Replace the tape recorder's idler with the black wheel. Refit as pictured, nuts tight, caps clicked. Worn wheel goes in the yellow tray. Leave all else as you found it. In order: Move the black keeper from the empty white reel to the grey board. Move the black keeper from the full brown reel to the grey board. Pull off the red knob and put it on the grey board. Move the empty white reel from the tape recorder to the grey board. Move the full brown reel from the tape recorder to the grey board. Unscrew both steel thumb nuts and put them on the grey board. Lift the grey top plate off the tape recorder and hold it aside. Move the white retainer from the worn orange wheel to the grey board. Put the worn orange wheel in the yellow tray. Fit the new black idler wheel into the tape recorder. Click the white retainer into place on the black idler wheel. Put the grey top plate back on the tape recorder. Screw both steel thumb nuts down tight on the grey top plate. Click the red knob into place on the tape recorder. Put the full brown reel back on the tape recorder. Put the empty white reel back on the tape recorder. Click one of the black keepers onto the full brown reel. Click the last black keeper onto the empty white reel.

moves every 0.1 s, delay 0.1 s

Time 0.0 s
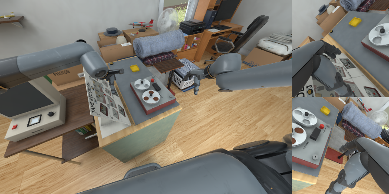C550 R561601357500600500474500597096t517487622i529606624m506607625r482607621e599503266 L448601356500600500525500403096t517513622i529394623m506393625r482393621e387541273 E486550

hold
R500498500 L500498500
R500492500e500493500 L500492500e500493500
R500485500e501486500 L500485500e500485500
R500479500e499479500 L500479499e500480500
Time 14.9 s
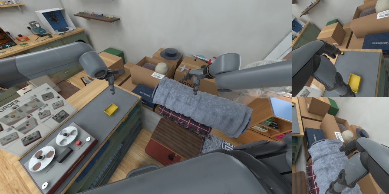C550 R560601357500600500474500597096t517487622i529606623m506607625r482607621e600503266 L447601356500600500525500403096t517513622i529394623m506393625r482393621e387541273 E486550

B515501587
B515501586
B515501584
R500499499 B516501582
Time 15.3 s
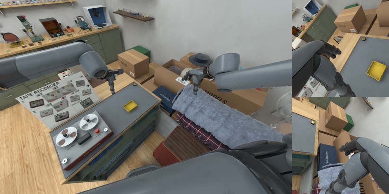C550 R560601357500600500474500597096t517487622i529606623m506607625r482607621e600503266 L447601356500600500525500403096t517513622i529394623m506393625r482393621e387541273 E486550

B515501580
B514501578
B513501575
B513501571
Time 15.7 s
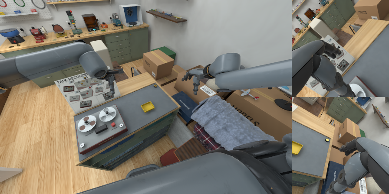C550 R560601357500600500474500597096t517487622i529606623m506607625r482607621e600503266 L447601356500600500525500403096t517513622i529394623m506393625r482393621e387541272 E486550

B513501566
B512501561
R501500500 L501500500 B510501557
B509501552
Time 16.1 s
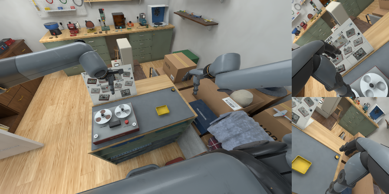C550 R560601357500600500474500597096t517487622i529606623m506607625r482607621e600503266 L448601356501600500525500403096t517513622i529394623m506393625r482393621e387541272 E486550

B509501546
B508500539
R501500499 B506500534
L501500500 B505500528
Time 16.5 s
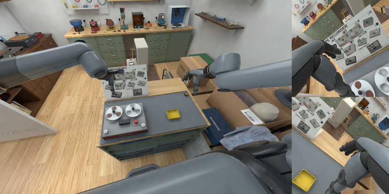C550 R561601357500600500474500597096t517487622i529606623m506607625r482607621e600503266 L448601356501600500525500403096t517513622i529394623m506393625r482393621e387541273 E486550

L502499500 B504500523
B503500516
R501499499 B502500510
L501500500
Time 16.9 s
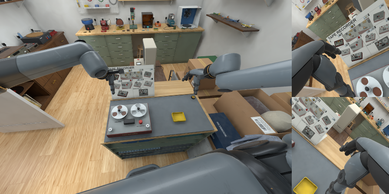C550 R561601357500600500474500597096t517487622i529606623m506607625r482607621e600503266 L448601356501600500525500403096t517513622i529394623m506393625r482393621e387541273 E486550

hold
hold
hold
R500500500
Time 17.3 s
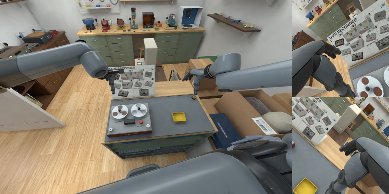C550 R561601357500600500474500597096t517487622i529606623m506607625r482607621e599503266 L448601356500600500525500403096t517513622i529394623m506393625r482393621e387541273 E486550

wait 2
E495499
E484496
E475494
E478494
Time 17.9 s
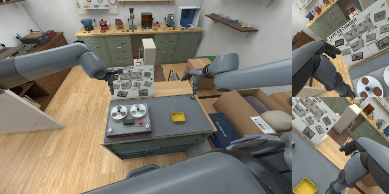C549 R556601359500600500471500596096t517487622i529606623m506607625r482607621e598503270 L444601354500600500529500404096t517513622i529394623m506393625r482393621e386542269 E484550

hold
hold
hold
hold
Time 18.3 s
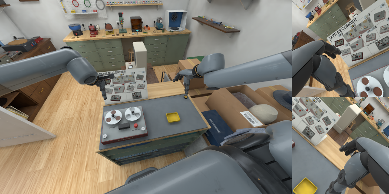C548 R548602362500600500465500594096t517487622i529606623m506607625r482607621e596503275 L436602351500600500535500406096t517513622i529394623m506393625r482393621e384542262 E481549

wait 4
Rr501485501
Rr504457493
Rr505438466
Rr503450449
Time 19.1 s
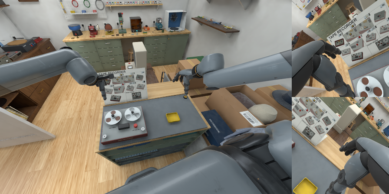C548 R548602362500600500465500594096t517487622i529606623m506607625r486564613e596503276 L436602351500600500535500406096t517513622i529394623m506393625r482393621e384542262 E481549

Rr501475457
Rr500495478
Rr500499493
Rr500501495
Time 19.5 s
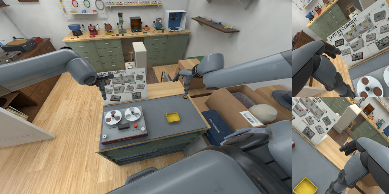C548 R548602362500600500465500594096t517487622i529606623m506607625r487540570e596503276 L436602351500600500535500406096t517513622i529394623m506393625r482393621e384542262 E481549

L501500499500500499500
L502502498500498497500
L505504496499496493500
L508506493498494488500e498501497
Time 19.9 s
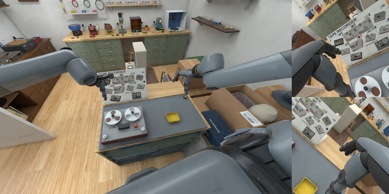C548 R548602362500600500465500594096t517487622i529606623m506607625r487541567e596503275 L437602350506600500537498407096t517513622i529394623m506393625r482393621e383543261 E481549

L510508491498491484500e497500495
L513508489497487480500e494503491
L516509487495484476500e494505491
L517507486494481472500e493505489
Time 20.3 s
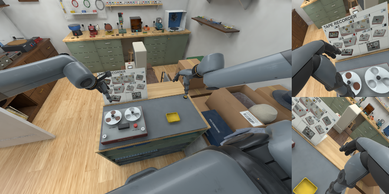C548 R548601362500600500465500594096t517487622i529606623m506607625r487541567e595503275 L445605345535594499551480416096t517513622i529394623m506393625r482393621e381543258 E481549

L517504487492477469500e492505487
L517502487490473466500e492506486
L516499488488470464500e492507485
L513496491486466462500e491505482
